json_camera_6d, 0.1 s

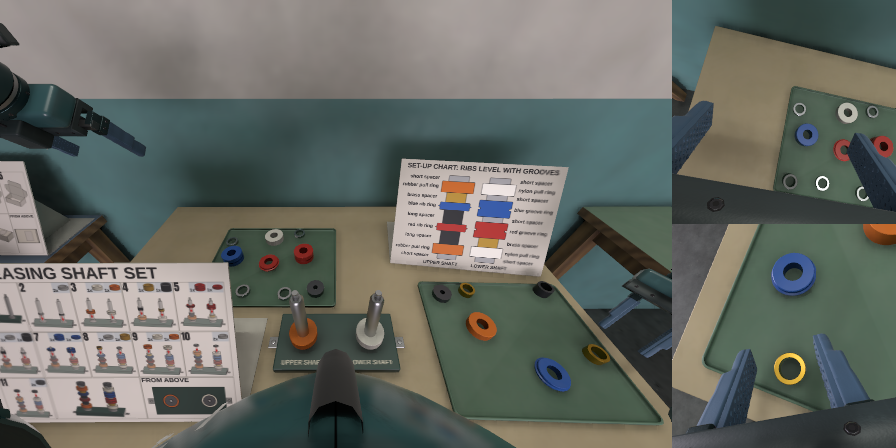R 548 211 429, -51 80 31, -49 -57 66, 48. L -409 -133 400, 0 19 98, 100 0 0, 110. Base. Head 0 41. Camera 1361, 0 -75 -66
{"right": {"position": [0.548, 0.211, 0.429], "rotation": [-0.704, -0.181, -0.687, -0.491, -0.574, 0.655], "gripper": 0.048}, "left": {"position": [-0.409, -0.133, 0.400], "rotation": [0.003, -0.983, 0.186, 1.000, 0.003, 0.000], "gripper": 0.110}, "base": [0.000, 0.000, 0.000], "head": [-0.001, 0.721]}

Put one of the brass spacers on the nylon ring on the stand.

{"right": {"position": [0.553, 0.218, 0.430], "rotation": [-0.705, -0.179, -0.686, -0.493, -0.571, 0.656], "gripper": 0.048}, "left": {"position": [-0.410, -0.133, 0.400], "rotation": [0.003, -0.983, 0.186, 1.000, 0.003, 0.000], "gripper": 0.110}, "base": [0.000, 0.000, 0.000], "head": [-0.001, 0.721]}
